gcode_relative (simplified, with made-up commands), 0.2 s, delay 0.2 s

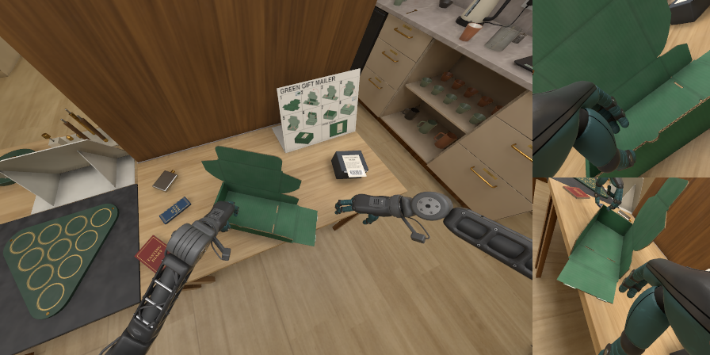R 423 -302 894, 2 8 -100, 41 91 8, 85, tips 15 -3 124, 23 97 126, 6 97 125, -10 40 66. L 410 125 890, 8 -3 -100, -95 29 -9, 32, tips 15 -23 124, 24 -70 125, 6 -70 125, -10 -40 66. Base. Head 0 60. Camera 227 0 1505, 50 0 -87, 0 -100 0

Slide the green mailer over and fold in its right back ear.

T2 G91 G1 X-0.8 Y-0.6 Z-0.4 A-0.1 B-0.1 C0.5 S31.9
